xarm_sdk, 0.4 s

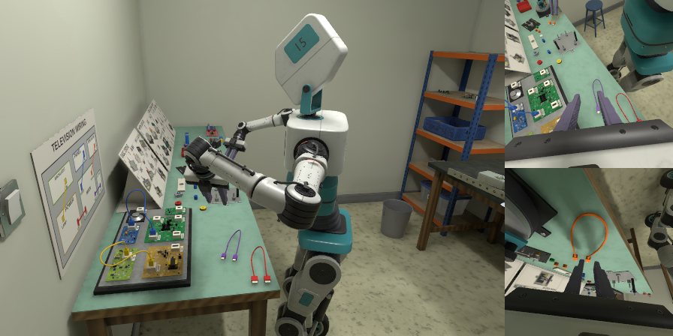R 526 -415 899, 24 69 -68, -94 33 0, 24. L 334 304 1072, 0 -57 -82, -100 0 0, 42. Base. Camera 30 1216 1565, 19 -91 -37, -98 -21 2
right.set_servo_cartesian([525.9, -414.6, 898.8, 179.6, 47.3, -109.6])
right.set_gripper_position(157)
left.set_servo_cartesian([333.8, 303.8, 1072.1, -179.7, -34.9, -90.1])
left.set_gripper_position(277)
base.move(0.0, 0.0, 0.0)

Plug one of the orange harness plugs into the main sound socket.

right.set_servo_cartesian([527.3, -412.2, 894.6, 179.8, 48.2, -111.2])
left.set_servo_cartesian([334.2, 304.1, 1071.7, -179.8, -34.9, -90.1])
